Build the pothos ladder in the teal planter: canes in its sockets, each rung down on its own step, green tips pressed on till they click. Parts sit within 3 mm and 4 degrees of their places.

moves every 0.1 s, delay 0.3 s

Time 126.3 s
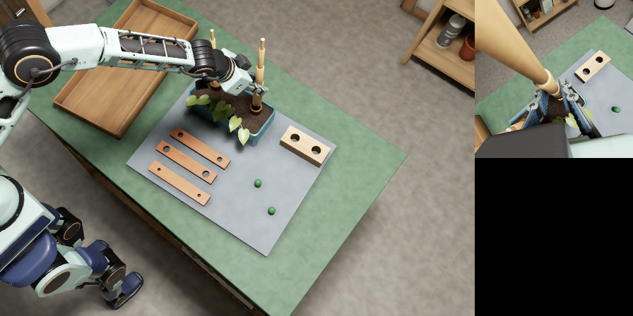C568 R517761408550582527548500412025e411660360

R500507500
R499506500
R500504500
hold
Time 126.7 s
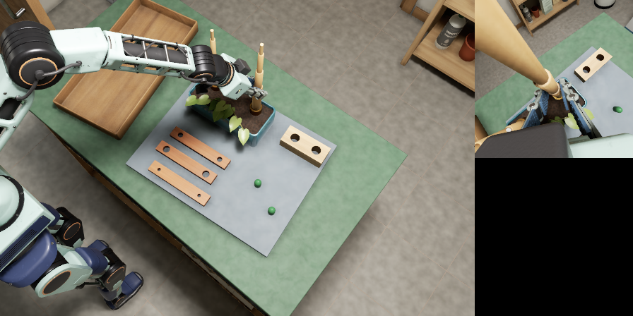C568 R516765408550582528548500412025e412661360

R500500500
hold
R500501500
R500509500
R500519500
R500523500
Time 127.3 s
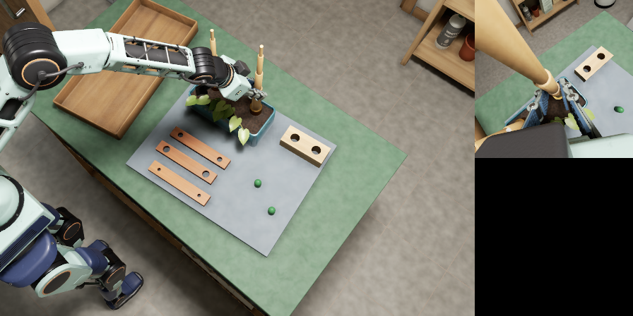C568 R516766408550582528548500412025e412662360

R500522500
R499517500
R500511500
R500506499
